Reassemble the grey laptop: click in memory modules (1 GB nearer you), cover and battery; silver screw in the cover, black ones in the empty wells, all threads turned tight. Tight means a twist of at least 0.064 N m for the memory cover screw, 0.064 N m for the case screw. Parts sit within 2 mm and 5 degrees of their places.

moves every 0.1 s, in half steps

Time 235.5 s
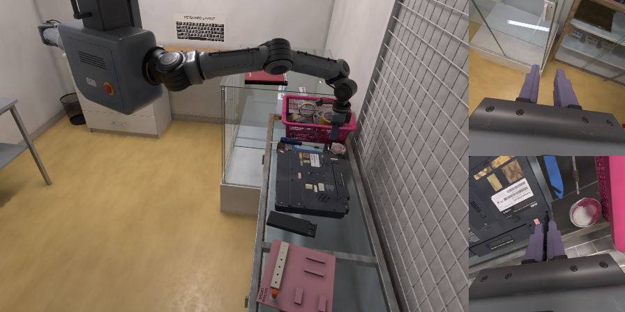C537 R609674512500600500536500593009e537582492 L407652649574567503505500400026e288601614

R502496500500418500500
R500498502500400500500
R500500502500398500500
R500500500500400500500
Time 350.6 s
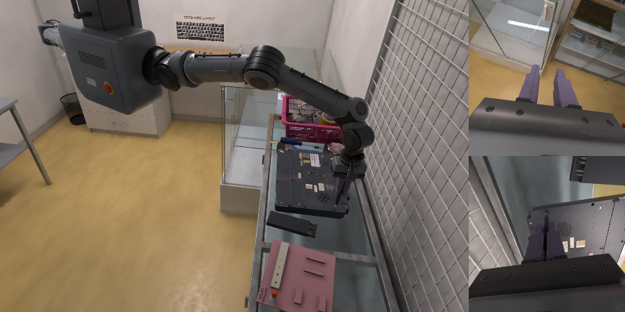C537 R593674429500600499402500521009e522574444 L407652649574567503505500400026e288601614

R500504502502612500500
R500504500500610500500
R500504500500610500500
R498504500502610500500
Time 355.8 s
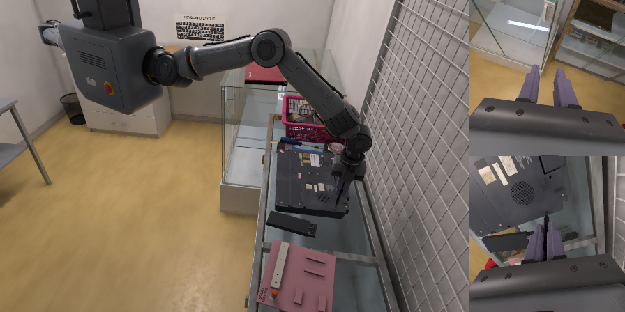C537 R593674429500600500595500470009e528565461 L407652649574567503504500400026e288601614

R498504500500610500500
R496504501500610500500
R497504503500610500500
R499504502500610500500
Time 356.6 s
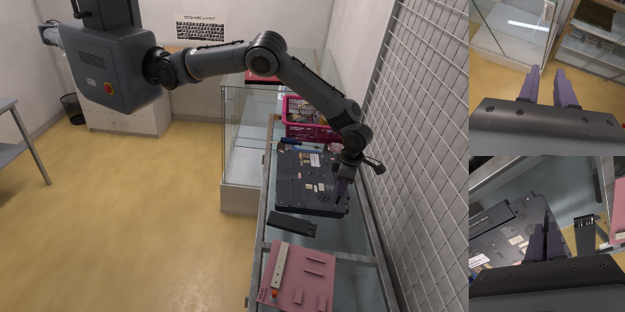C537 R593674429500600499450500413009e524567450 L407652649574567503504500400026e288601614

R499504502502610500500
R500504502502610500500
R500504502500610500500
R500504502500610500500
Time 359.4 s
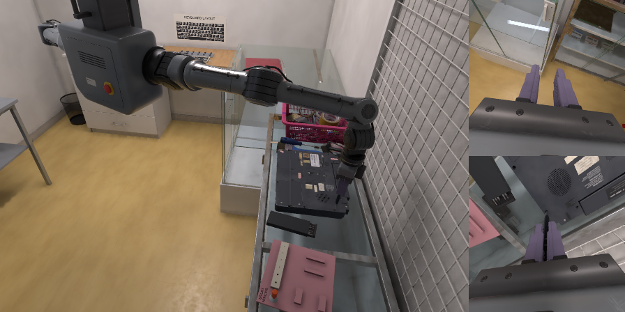C537 R593673429500600500553500585009e522586440 L407652649574567503505500400026e288601614

R500500502500392500500
R500500500500392500500
R500500500500392500500
R500500502500392500500
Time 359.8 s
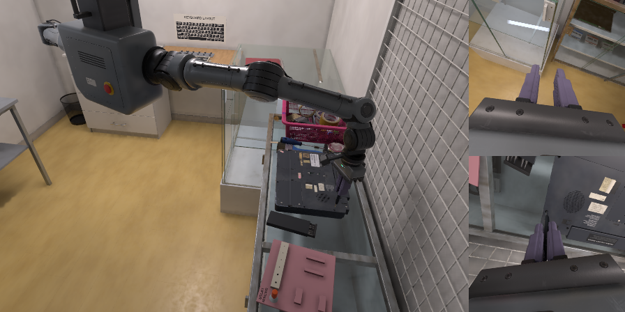C537 R593674429500600500463500593009e523583441 L407652649574567503505500400026e288601614

R500500500500392500500
R500498500500392500500e498468509
R498500500500392500500
R498500500500392500500
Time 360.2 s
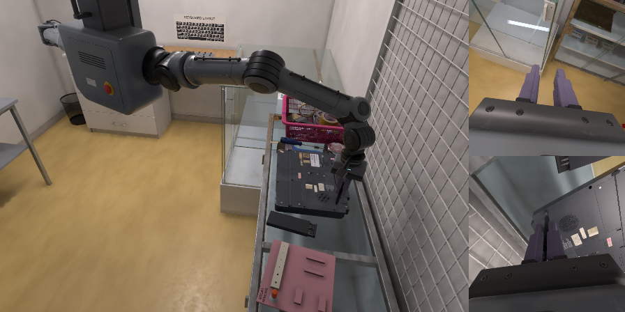C537 R593674429499600500406499535009e523577443 L407652649574567503505500400026e288601614

R500500500500392498500
R500498500500392498500
R500498500500392500500
R498500500500392500500
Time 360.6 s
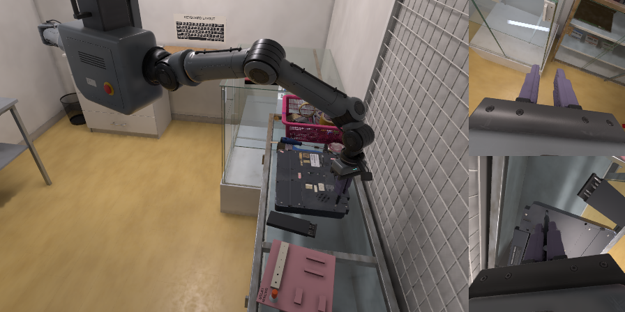C537 R593673429500600500407500463009e523571446 L407652649574567503505500400026e288601614

R500500500500392500500
R500500498500392500500
R500500500500392500500
R500500498500392500500
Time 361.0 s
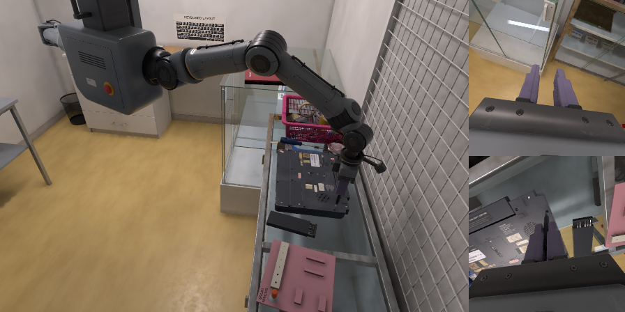C537 R593674429500600499476500403009e524566451 L407652649574567503505500400026e288601614

R500498498500392500500
R500500500502394500500
R502500500502394500500
R501500498500392500500
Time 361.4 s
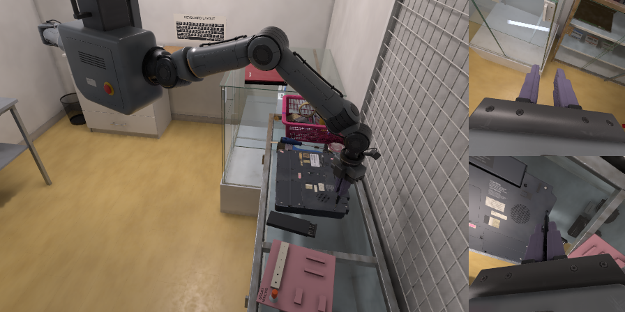C537 R593674429500600500555500417009e525565456 L407652649574567503505500400026e288601614

R502500500500392500500
R502500500500392500500
R500498498500392500500
R500500500502400500500
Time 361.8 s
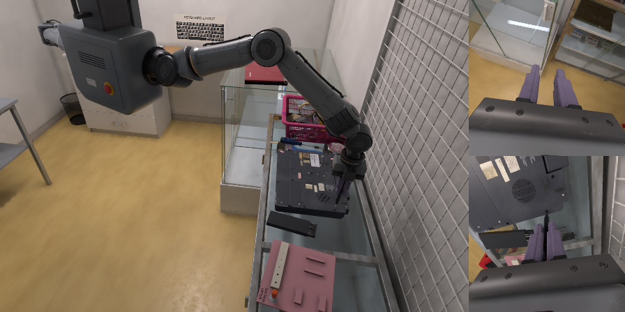C537 R593673429500600500599500485009e528565461 L407652649574567503505500400026e288601614

R500504502502440500500
R498508500500488500500
R498506500500544500500
R500504500500588500500
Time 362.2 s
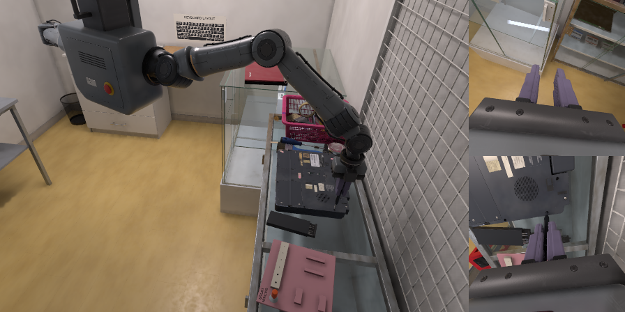C537 R593674429500600500599500487009e528566462 L407652649574567503504500400026e288601614

R498504500500606500500
R498504500500610500500
R498504500500610500500
R498504500500612500500
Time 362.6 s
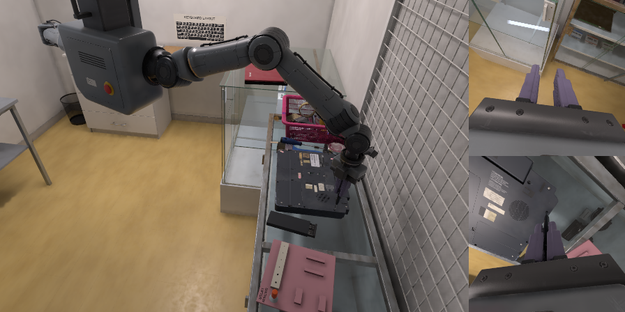C537 R593674429500600500550500413009e526565457 L407652649574567503504500400026e288601614

R499504502500612500500
R499504502500610500500
R499504502500610500500
R499504502500610500500
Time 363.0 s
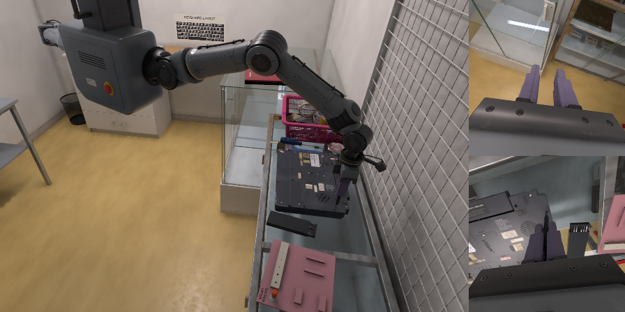C537 R593674429500600499469499405009e524566451 L407652649574567503504500400026e288601614

R499504502502610500500
R499504502502610500500
R499504502500612500500
R499504502500612500500
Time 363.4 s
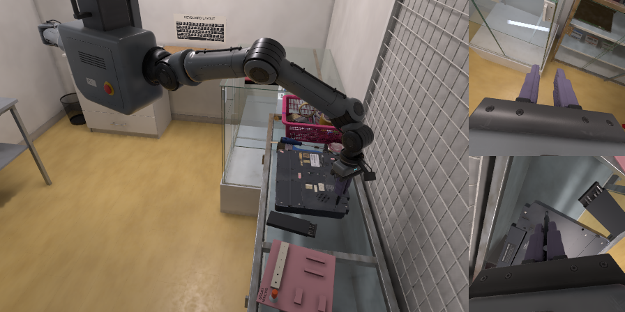C537 R593674429500600499409500460009e523570446 L407652649574567503504500400026e288601614

R500504502502610500500
R500504502502610500500
R500504502502612500500
R500504502502612501500
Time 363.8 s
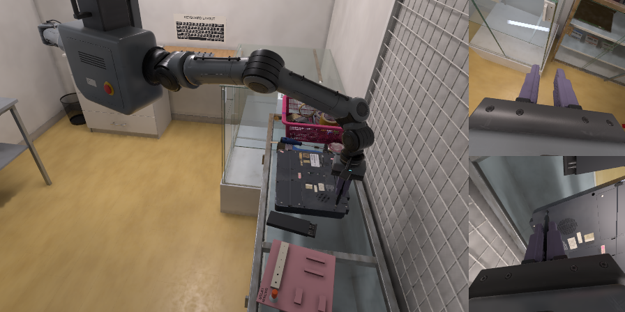C537 R593674429500600500409500541009e522576443 L407652649574567503504500400026e288601614

R498504500500610502500
R498504500500610500500
R498504500502610500500
R500504500502610500500
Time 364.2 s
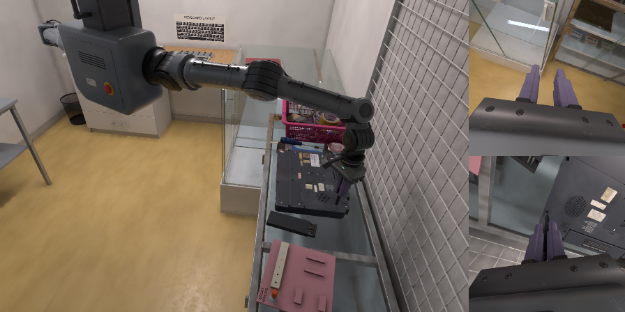C537 R593674429500600500469500595009e522582441 L407652649574567503504500400026e288601614

R500504502500610502500
R499504502500610500500
R498504500502612500500
R498504500502612500500
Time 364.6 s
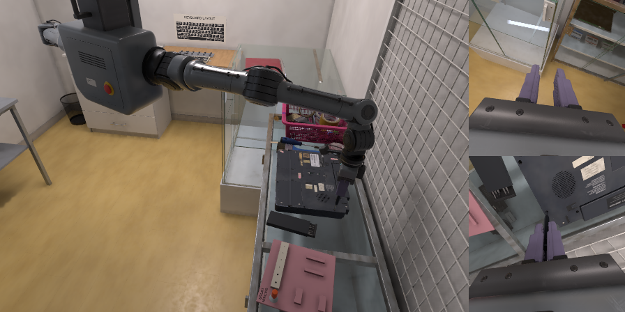C537 R593674429500600500550500586009e522586440 L407652649574567503504500400026e288601614

R498504500500610500500
R499504502500602500500
R499504502502564500500
hold
